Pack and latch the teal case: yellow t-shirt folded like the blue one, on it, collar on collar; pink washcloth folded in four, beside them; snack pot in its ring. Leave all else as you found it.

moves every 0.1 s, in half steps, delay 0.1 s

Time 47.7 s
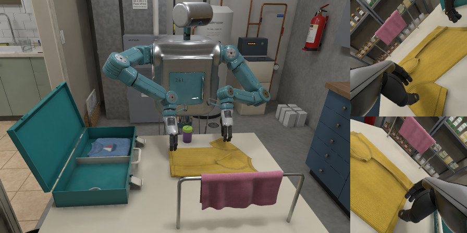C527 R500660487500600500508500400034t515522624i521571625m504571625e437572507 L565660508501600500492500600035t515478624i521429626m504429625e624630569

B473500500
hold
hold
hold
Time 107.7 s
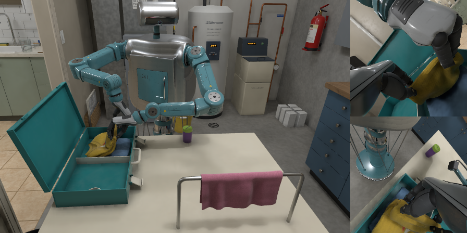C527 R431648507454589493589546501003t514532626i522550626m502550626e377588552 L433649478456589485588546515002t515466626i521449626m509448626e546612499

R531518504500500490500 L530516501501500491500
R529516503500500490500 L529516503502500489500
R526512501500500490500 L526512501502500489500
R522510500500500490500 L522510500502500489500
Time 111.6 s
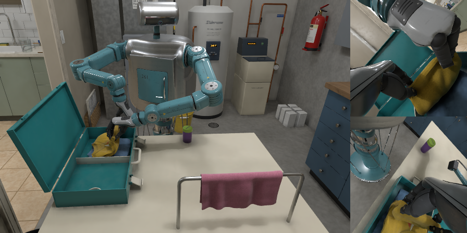C527 R432647509451587499587549488003t514532626i522549625m502550626e377588551 L430646479452587492587549501002t515466626i521449626m509448626e543599492

R474462499501498503500 L476462500499498504500
R474460499501498503500 L474460499499498504500
R471460500502498504500 L473460501499498504500
R471460500501500506500 L473460501
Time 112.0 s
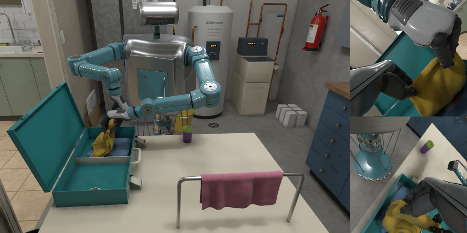C527 R426638508449586499586550490003t514532626i522549625m502550626e374582553 L425638479450586491586551503002t515466626i521449626m509448626e540599492

R470460499499500504500 L471462500499500504500
R468460500499498504500 L470460499499498504500
R468462500 L468460500499498504500
R470462501502500504500 L470462501
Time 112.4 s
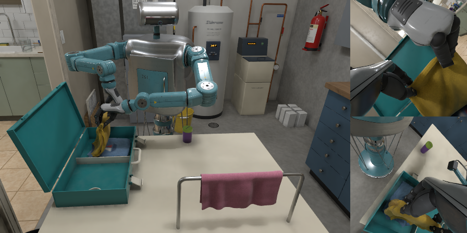C527 R420631508447585498584553491003t514532626i522549625m502550626e372579554 L419630479448585491585553504002t515466626i521449626m509448626e536598491

R470464501502500504500 L471466500499500504500
R471466500501498506500 L471466500499498504500
R471468500 L473466501499498504500
R473470501 L474470502501498503500
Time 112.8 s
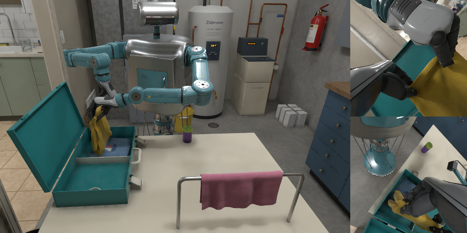C527 R414623508445583499583555492003t514532626i522549625m502549626e369574556 L413623479445583490583555504002t515466626i521449626m509448626e531597490

R474472502501500503500 L474474502501498503500
R477476501499498504500 L477476501
R480478501 L482478502501500503500
R484482501501500503500 L484482501501498503500
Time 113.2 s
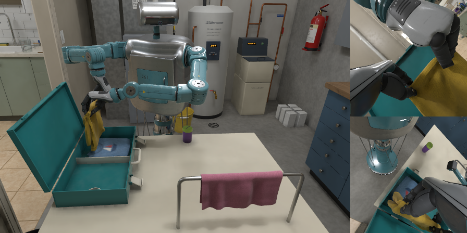C527 R408617509443582498582557492003t514532626i522549625m502549626e367571559 L407617479444582489582556505002t515466626i521449626m509448626e526596490

R489490502 L490490500
L496496499499500502500
hold
hold
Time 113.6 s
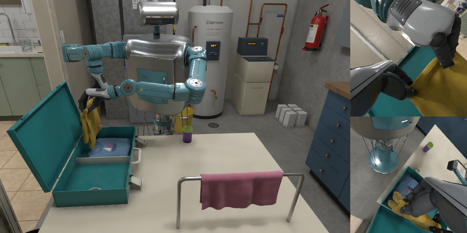C527 R406614509442582498582557493003t514532626i522549625m502549626e366570560 L405614479443582489582557506002t515466626i521449626m509448626e524595490

hold
hold
hold
R494504498 L496506499
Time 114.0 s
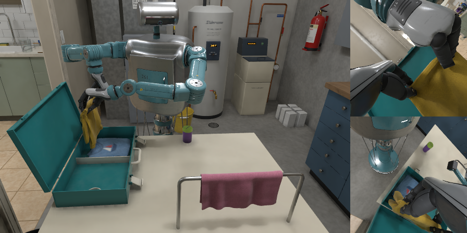C527 R406614509442582498582557493003t514532626i522549625m502549626e366570560 L405614479443581489581558506002t515466626i521449626m509448626e524595490

R487510498 L489510498
R484514499 L485514497
R486516500 L485516497
R491518499e498502503 L491518499
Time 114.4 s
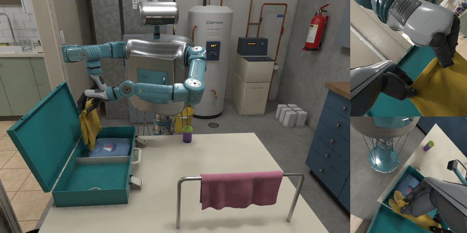C527 R403616508442582498582557493003t514532626i522549625m502549626e365572561 L402616479443582489582558506002t515466626i521449626m509448626e521596491

R496520499 L496520499
R500522500 L499524502
R502528501 L502530501
R504528501 L504528498
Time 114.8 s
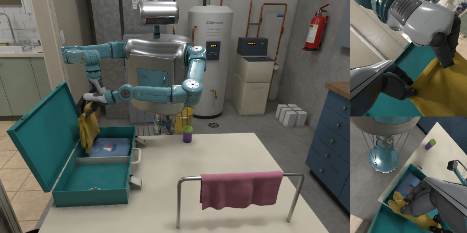C527 R402620508442582498581558493003t514532626i522549625m502549626e365573561 L402620479443582489581558506002t515466626i521449626m509448626e520598492

R507526500 L508526498
R514524500 L514524500
R522524503 L521522502
R526522501 L526522501
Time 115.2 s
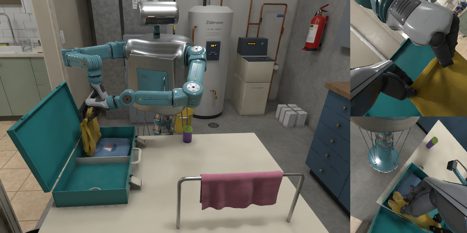C527 R404626508442582498581557493003t514532626i522549625m502549626e365576561 L403626479443582489581558506002t515466626i521449626m509448626e522601493

R529522500 L529522500
R526522501501500498500 L526522501501500498500
R525524502499500497500 L526524501501500496500
R526524501499500497500 L526524501
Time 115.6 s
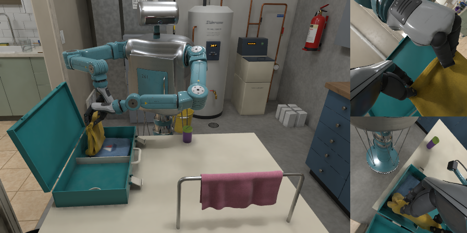C527 R410631509443582498582557493003t514532626i522549625m502549626e368578558 L409631479443582489582557506002t515466626i521449626m509448626e527603493

R526524501499500497500 L526524501499500497500
R526524501499500497500 L526524501501500496500
R526522501499500497500 L526524501
R526522501499500494500 L526524501499500497500
